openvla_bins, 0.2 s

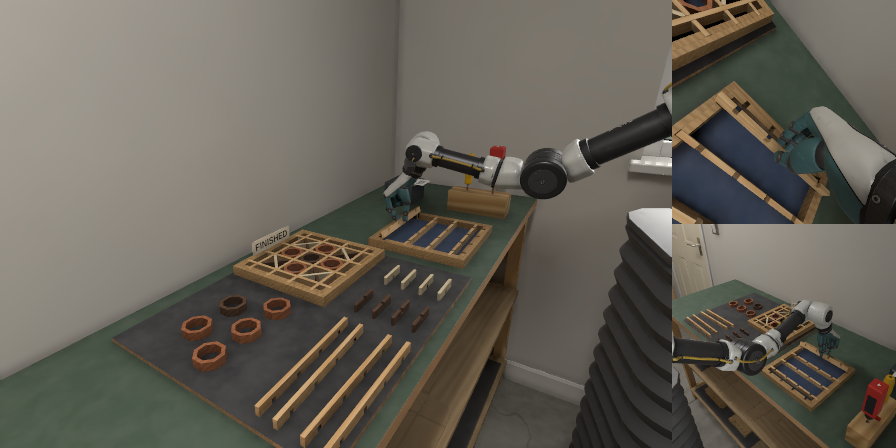R 198 -20 1185, 27 92 29, -87 10 49, 3, tips 15 40 125, 20 59 126, 3 57 126, -10 40 66, -21 39 59. Base. Camera 469, -2 -93 -36

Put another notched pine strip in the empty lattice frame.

128 128 128 128 128 128 0 128 128 128 128 128 128 128 128 128 128 128 128 128 128 128 128 128 128
